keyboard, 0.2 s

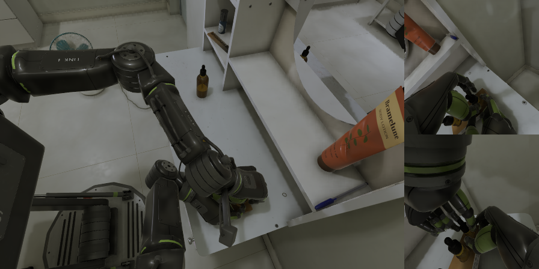R 123 555 121, 83 48 29, 33 1 -94, 9, tips 15 31 123, 16 64 125, 7 45 63, -10 43 56, -22 42 51. L 130 527 122, 0 100 1, -99 0 -14, 26, tips 18 -26 124, 25 -68 126, 5 -66 125, -10 -42 57, -22 -41 51. Base. Camera 594, 4 86 51, 100 -4 0

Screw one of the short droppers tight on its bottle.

R> r1 z4 thumb 0 -9 2 index -1 10 2 L> r21 w1 z4 thumb 0 -2 0 index -1 1 -1 ring 0 1 4 little 1 1 4
